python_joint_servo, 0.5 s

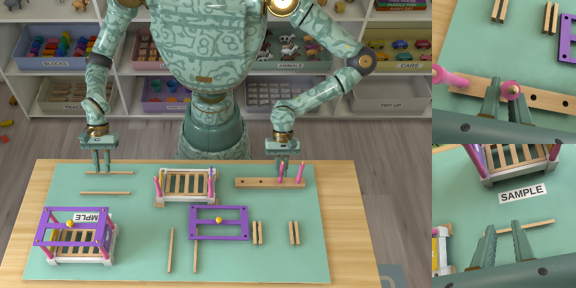R joints 15 30 -15 108 50 -87 -140, 510 -280 150, 57 9 -82, 14 -99 -1, 23. L joints 41 64 -83 119 30 -72 -72, 401 306 88, 55 9 -83, 14 -99 -1, 13. Torso joints 383. Base. Camera 1188 224 1273, -59 -11 -80, -15 99 -2
right.servo_j([0.255, 0.531, -0.264, 1.888, 0.878, -1.513, -2.444])
right.gripper.move(0.023)
left.servo_j([0.720, 1.110, -1.452, 2.079, 0.521, -1.256, -1.263])
left.gripper.move(0.013)
torso.move(0.383)
base.move(0.000, 0.000, 0.000)

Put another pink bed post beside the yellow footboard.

left.servo_j([0.743, 1.136, -1.437, 2.136, 0.575, -1.302, -1.267])
left.gripper.move(0.000)
